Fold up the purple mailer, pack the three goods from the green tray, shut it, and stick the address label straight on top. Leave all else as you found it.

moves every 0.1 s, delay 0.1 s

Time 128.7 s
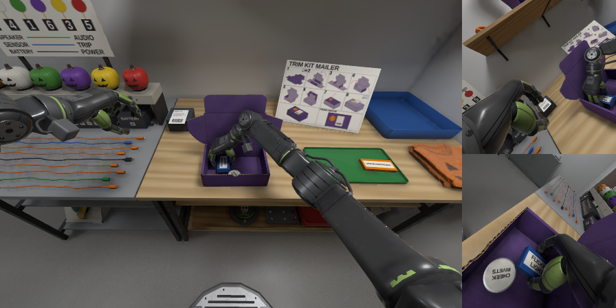C547 R492639367500600501400500498045t515511624i524571626m506571625r490543556l478542551e550587305 L433570345519588543465547419035t515478624i524428626m506428625r490460566l479461560e371574253 E500546

R502503498t500496500i500505500m500504500
Ri500510500m500509500r500499502l500499501
Rt500499500i499508500m500507500r500500504l501498505
Rt500504500i499504500r500499504l500498503
Rt500506500r500497504l501498506
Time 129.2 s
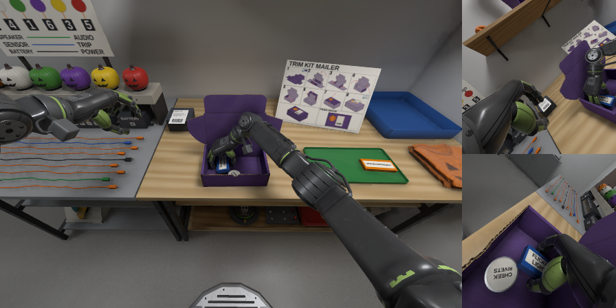C547 R492640367500600500400500498058t515507624i524581626m506580626r490542558l478541552e550587304 L433570345519588543465547419035t515478624i524428626m506428625r490460566l479461560e371574253 E500546

Rt500505500r500498504
Rr500498504
R501497499r500500502l500500502
R501495499r500500502
R501488499l500500501
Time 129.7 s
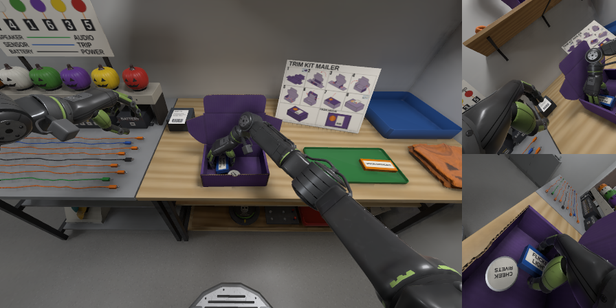C547 R492640367500600500400500498053t515512624i524581626m506581626r490540564l479539558e550587304 L433570345519588543465547419035t515478624i524428626m506428625r490460566l479461560e371574253 E500546

R501479498r500500502
R502467498
R504458498
R513457495499501500500
R525461491
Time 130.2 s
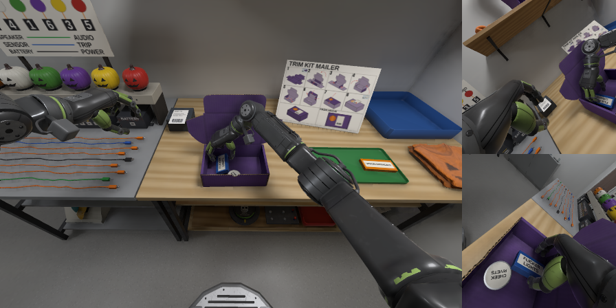C547 R492629367500600501400500498053t515513624i524581626m506581626r490540566l479539559e554584306 L433570345519588543465547419035t515478624i524428626m506428625r490460566l479461560e371574253 E500546

R539471488500502501500
R549483486500504501500
R557492485499506500500e550509486
R558496485499507500500e549507482
R558498485499507500500e546506479
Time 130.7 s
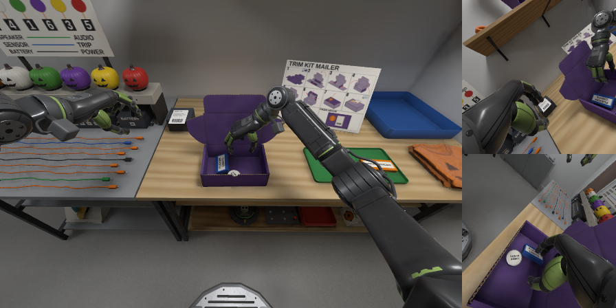C547 R514613361500600501400500504053t515513624i524581626m506581626r490540566l479539559e576586302 L433570345519588543465547419035t515478624i524428626m506428625r490460566l479461560e371574253 E500546

R558498486499507500500
R559499487499510500500
R560498487500513500500
R563499488502519500500
R565499490503527499500
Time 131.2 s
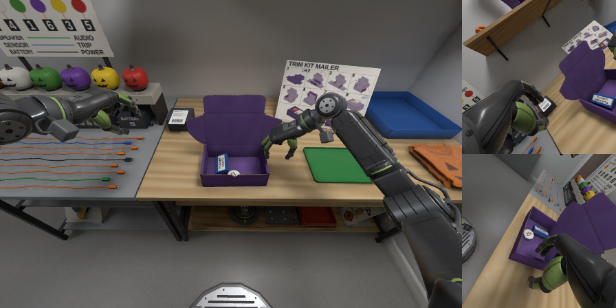C547 R545613353500600501402500522053t515513624i524581626m506581626r490540566l479539559e600589288 L433570345519588543465547419035t515478624i524428626m506428625r490460566l479461560e370574252 E500546

R566500490503532499500
R566500489503533498500
R565500495503531498500
R563499504502528498500
R562500514501525497500
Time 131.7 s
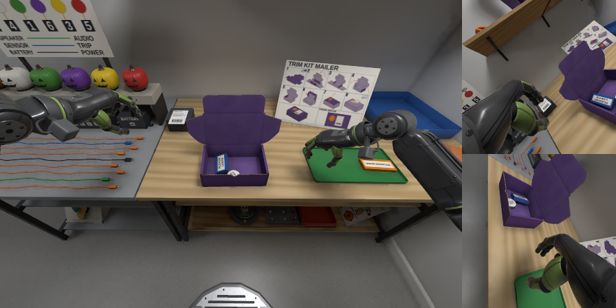C546 R580613349504600506429499570053t515513624i524581626m506581626r490540566l479539559e620586264 L433570345519588543465547419035t515478624i524428626m506428625r490460566l479461560e370574253 E500546

R562500521501523497500
R564499522502522497500
R564499518502522497500
R565498514501521497500
R566498510500521496500
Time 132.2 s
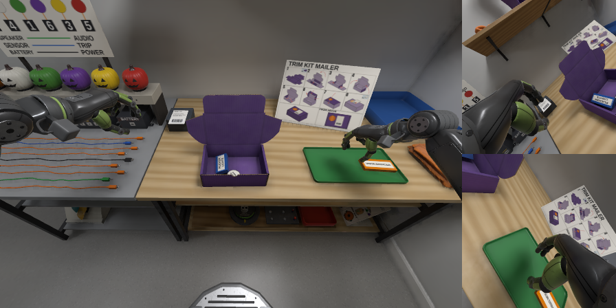C547 R614613358510599505466499594053t515513624i524581626m506581626r490540566l479539559e623582262 L433570345519588543465547419035t515478624i524428626m506428625r490460566l479461560e370574253 E500546

R565499507500521496500
R563499504501520496500
R552499502501516497500
R538499500500512498500
R520499500500506498500
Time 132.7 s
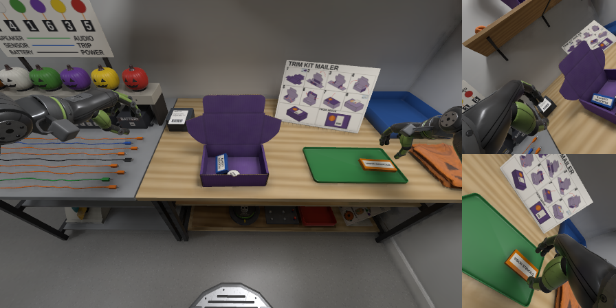C547 R648613362515599500502500600053t515513624i524581626m506581626r490540566l479539559e622579267 L433570345519588543465547419035t515478624i524428626m506428625r490460566l479461560e370574253 E500546

R506499500500502498500
hold
R499498499
hold
hold
